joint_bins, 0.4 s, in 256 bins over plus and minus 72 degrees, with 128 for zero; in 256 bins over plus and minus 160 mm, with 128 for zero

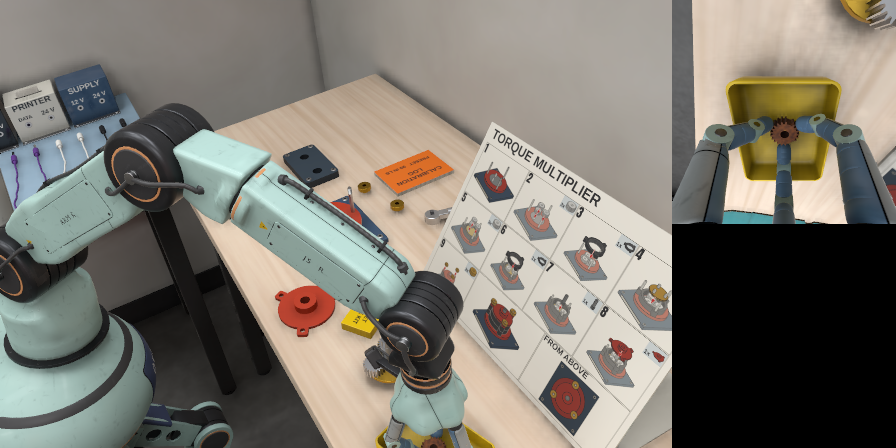R joints 52 45 70 9 59 -45, 361 -493 22, 1 -1 -100, 98 -21 1, 32, tips 0 -23 147, 21 12 146, -21 12 147. Torso joints 228. Base. Camera 125 -910 791, 27 74 -62, 89 -44 -14

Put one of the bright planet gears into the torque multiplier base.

128 127 128 128 129 128 68 128 126 128 129 128 129 128 128 128 128 128 128 128
